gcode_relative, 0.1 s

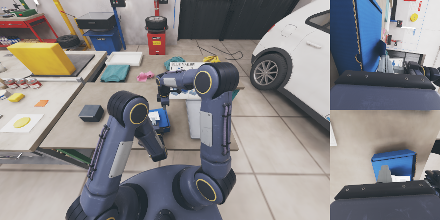R 516 -123 1018, -2 0 -100, -100 9 2, 0. L 443 -37 1002, 98 -4 -17, 17 -1 99, 0. Base. Camera 47 -19 1587, 61 -14 -78, -23 -97 0

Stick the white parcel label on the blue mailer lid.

T2 G91 G1 X0.0 Y0.0 Z0.0 A0.0 B0.0 C0.0 S0.0
